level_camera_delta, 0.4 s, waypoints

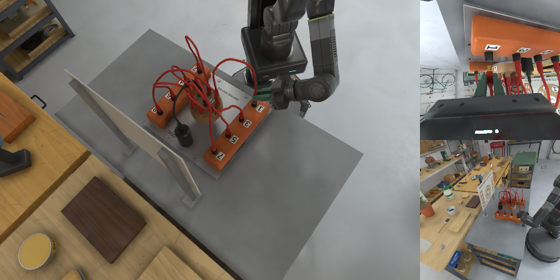R 87 854 566, -80 52 28, -33 0 -95, 13. Base. Camera 981, -9 90 42, 100 10 0

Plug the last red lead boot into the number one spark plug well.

R499503500500500500487
